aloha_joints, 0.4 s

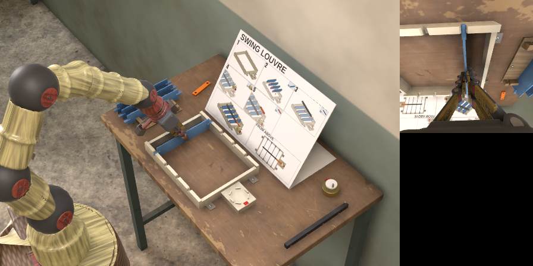R joints -23 -20 48 109 -21 20 33, 501 162 42, 43 5 -90, -14 99 -1, 2. Torso joints 62. Base. Camera -43 -1093 1551, 29 61 -74, 88 -47 -4
[-0.399, -0.349, 0.832, 1.895, -0.360, 0.349, 0.572, 0.01, 0.062, 0.000, 0.000, 0.000]

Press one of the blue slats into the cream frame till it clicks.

[-0.402, -0.353, 0.831, 1.895, -0.366, 0.358, 0.573, 0.15, 0.062, 0.000, 0.000, 0.000]
